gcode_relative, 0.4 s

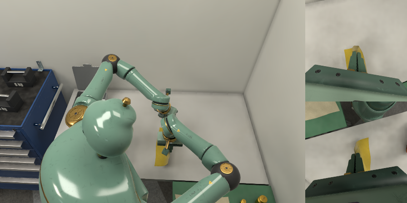R 376 72 160, 4 4 -100, -82 58 -1, 2. L 488 243 168, 38 20 -90, 45 -89 0, 2. Base. Camera 12 -391 1131, 35 58 -74, 85 -52 -1

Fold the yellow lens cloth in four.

T1 G91 G1 X22.7 Y-15.2 Z-21.4 A0.0 B0.0 C0.0 S0.0
T2 G91 G1 X21.9 Y-15.7 Z-22.7 A0.0 B0.0 C0.0 S0.0
